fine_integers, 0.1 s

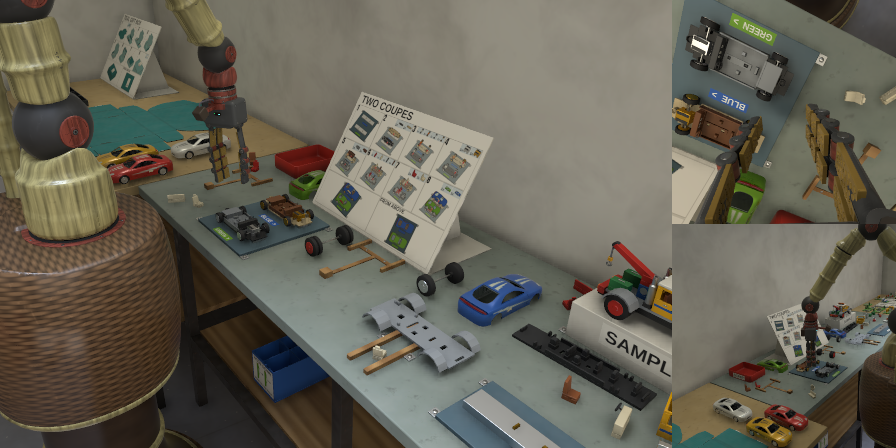R 419 118 104, 3 -6 -100, -46 89 -6, 52. Base. Camera -158 -1096 647, 52 72 -46, 81 -58 1
41855,11825,10445,-7423,30371,-983,5245,0,0,0

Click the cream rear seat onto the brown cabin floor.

40210,14149,10488,-11802,28868,-948,5246,9,1,1
